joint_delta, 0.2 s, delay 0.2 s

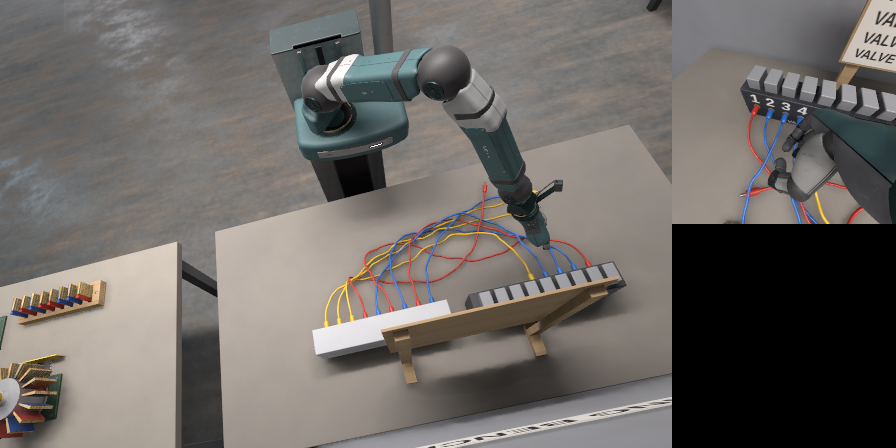R joints -53 58 94 -1 71, 405 521 948, -33 51 -80, 92 -3 -40, 5, tips 18 33 107, 18 62 108, 6 43 74. Torso joints 817. Base. Camera 799 75 2004, -45 -11 -89, 12 98 -18

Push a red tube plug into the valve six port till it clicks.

R483512519400352499t500500500i500500500m500500500 B500500500
